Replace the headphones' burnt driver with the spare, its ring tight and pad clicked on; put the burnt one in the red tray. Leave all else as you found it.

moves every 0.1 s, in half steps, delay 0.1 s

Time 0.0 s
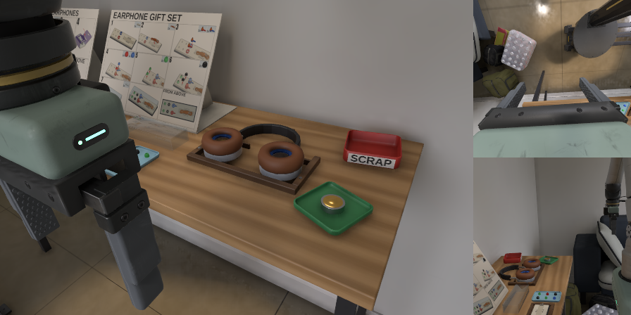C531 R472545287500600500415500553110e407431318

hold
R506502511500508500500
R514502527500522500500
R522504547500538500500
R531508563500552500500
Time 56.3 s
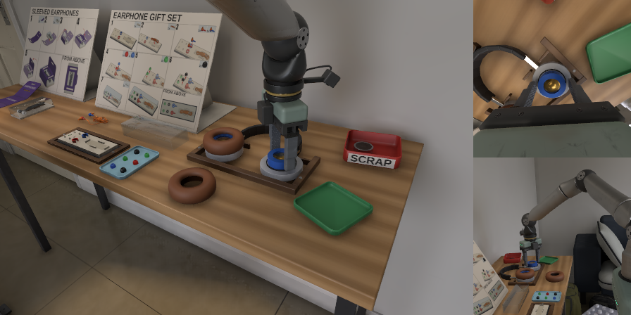C531 R519585382500600500532499405066e461479331

R499500503500496500500
hold
R500500500
R501500497500502500460
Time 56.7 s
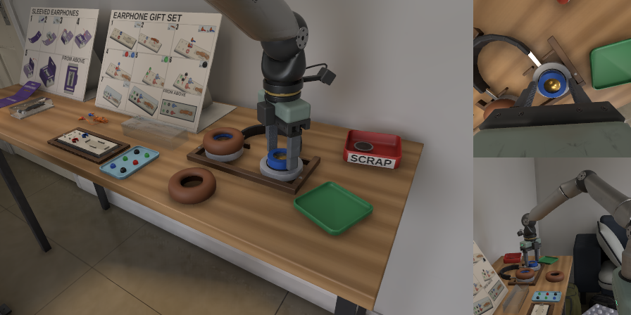C531 R519585382500600500541499409066e461480331

R500500500500500500460
R500500500500500500460
R500500500501500502490
R500500500500514500490
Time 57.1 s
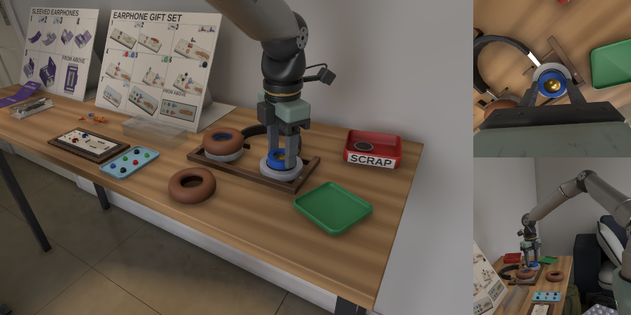C531 R519585382500600500541500409055e461480331

R500500500500540500490
R500500500500566500500e497494508
R500500500500588500500
R500500500502600499500
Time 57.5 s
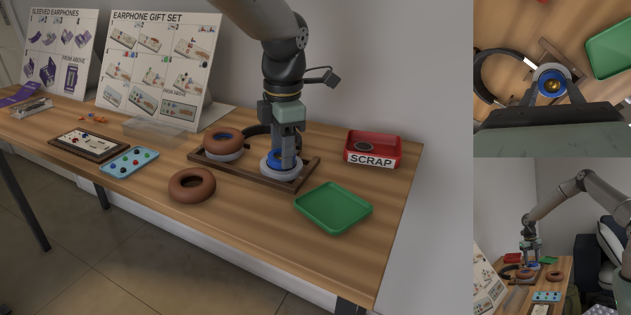C531 R519585382500600500504500400055e460478333

R500500500500604500500
R502500499500602500500
R500500500500602500500
R500500500500604500500
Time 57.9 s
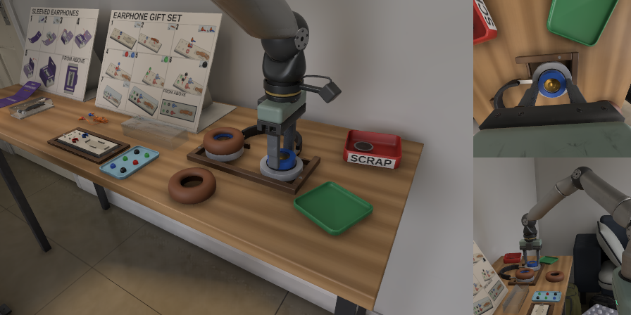C531 R519585382500600500432500427055e458475340

R500500500500604500500
R500500500499604498500
R500500500499604498500
R502500499500604500500
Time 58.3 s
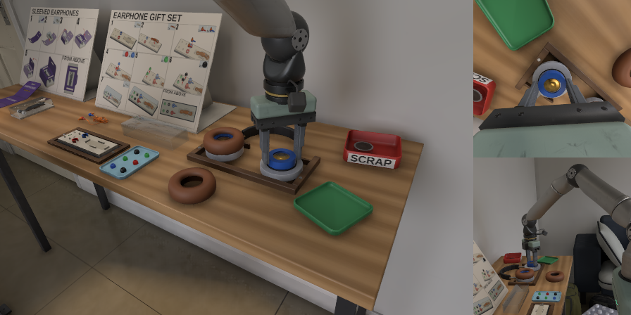C531 R519585382500600500400500499055e455472347

R502500499499604498500
R502500499499604498500
R502500499500602500500
R502500499499604498500
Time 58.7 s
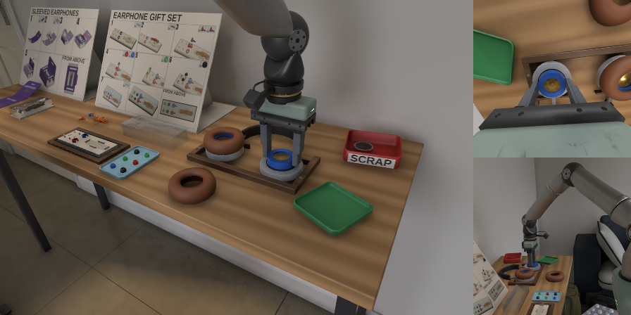C531 R519585382500600500423499564055e453472353

R502500499499604498500
R502500499500604500500
R502500499498604501500
R502500499498602501500
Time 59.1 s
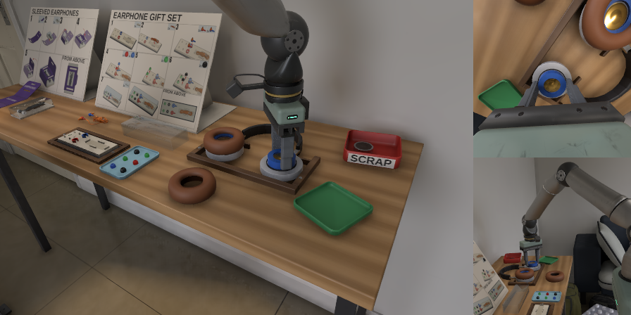C531 R519585382500600501493499600055e451471360

R502500499499602498500
R502500499497604499500
R502500499498604501500
R502500499498604501500
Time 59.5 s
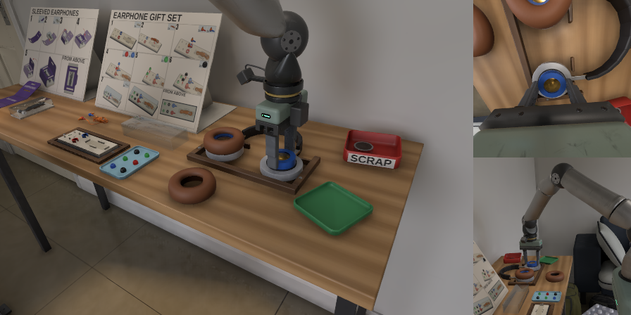C531 R519585382500600501574500567055e447473369

R502502499498604501500
R502502499499604498500
R500502500497602499500
R500500500498602501500e491512525
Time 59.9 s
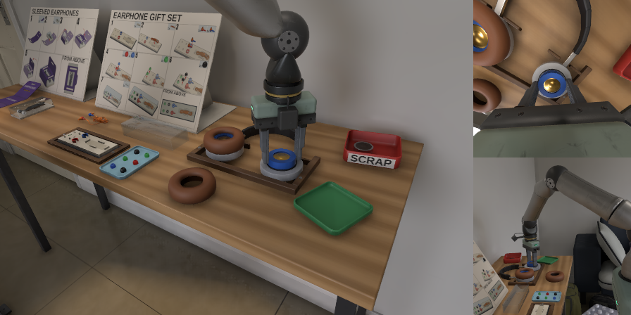C531 R519585382500600500600500493055e444475377

R502500499500604500500
R501502497500598500500
R499502498500586500500
R500500500500572500500
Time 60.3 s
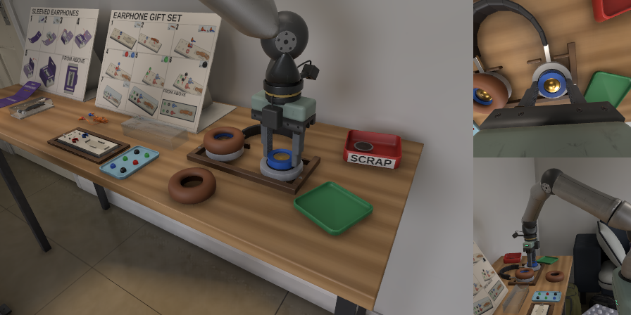C531 R519585382500600500573500432055e443477381

R500500500500558500500
R500500500500542500500
R500502500500532500500
R499502498500522500500
